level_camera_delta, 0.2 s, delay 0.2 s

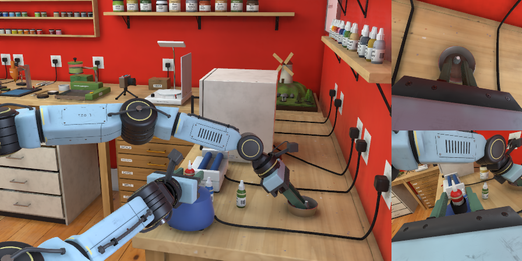R -14 388 861, 37 10 92, 93 -1 -37, 44. L 281 495 907, 67 72 -17, -25 1 -97, 23. Camera 1376, 0 30 95, 100 0 0

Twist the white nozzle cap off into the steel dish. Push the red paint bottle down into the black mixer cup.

R493497483500500500503 L490483503
